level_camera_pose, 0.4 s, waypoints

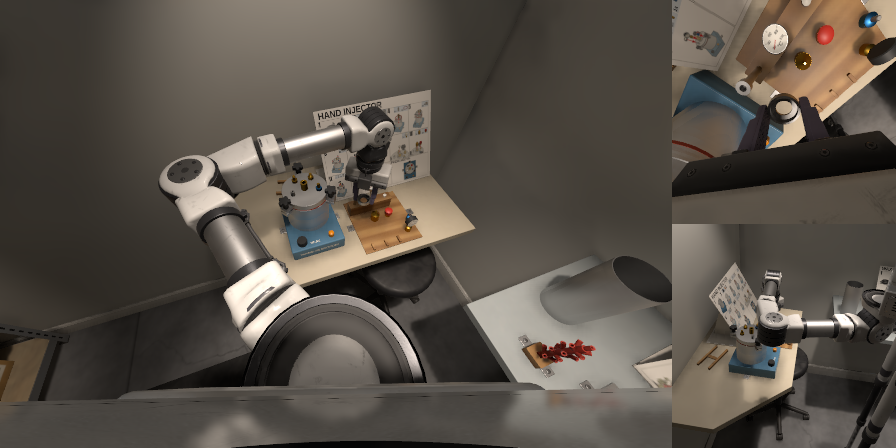R 83 496 443, 0 100 0, 95 0 -32, 39. Base. Head -1 55. Camera 624, 0 82 57, 100 0 0
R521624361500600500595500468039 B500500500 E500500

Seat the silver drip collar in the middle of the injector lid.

R513605361499600500600501503029
